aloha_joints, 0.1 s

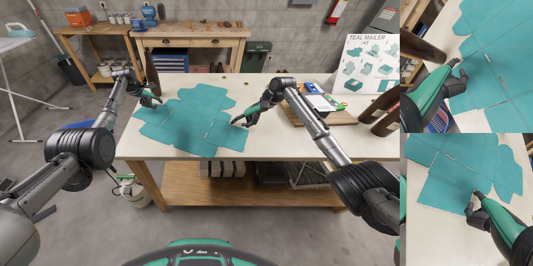R joints 46 28 -29 74 50 -90 -33, 547 -234 916, -22 -27 -94, 58 73 -35, 0, tips 32 83 87, 26 144 96, 6 40 64, -10 38 59, -21 37 55. L joints 62 5 1 36 10 -73 -23, 665 248 911, -23 8 -97, -93 28 24, 0, tips 32 -83 88, 27 -143 97, 5 -40 64, -9 -37 59, -21 -37 55. Torso joints 329. Base. Head 0 45. Camera 102 0 1384, 67 0 -74, 0 -100 0
[1.074, 0.090, 0.017, 0.632, 0.176, -1.282, -0.396, 0.00, 0.032, -0.083, 0.088, 0.027, -0.143, 0.097, 0.005, -0.040, 0.064, -0.009, -0.037, 0.059, -0.021, -0.037, 0.055, 0.808, 0.484, -0.506, 1.289, 0.876, -1.577, -0.577, 0.00, 0.032, 0.083, 0.087, 0.026, 0.144, 0.096, 0.006, 0.040, 0.064, -0.010, 0.038, 0.059, -0.021, 0.037, 0.055, 0.329, 0.000, 0.000, 0.000, 0.002, 0.786]

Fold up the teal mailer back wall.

[1.080, 0.090, 0.017, 0.610, 0.176, -1.266, -0.399, 0.00, 0.032, -0.083, 0.088, 0.027, -0.143, 0.097, 0.005, -0.040, 0.065, -0.010, -0.037, 0.059, -0.021, -0.037, 0.055, 0.806, 0.481, -0.509, 1.282, 0.872, -1.570, -0.580, 0.00, 0.032, 0.083, 0.087, 0.027, 0.143, 0.098, 0.006, 0.040, 0.064, -0.010, 0.038, 0.059, -0.020, 0.037, 0.055, 0.329, 0.000, 0.000, 0.000, 0.001, 0.786]
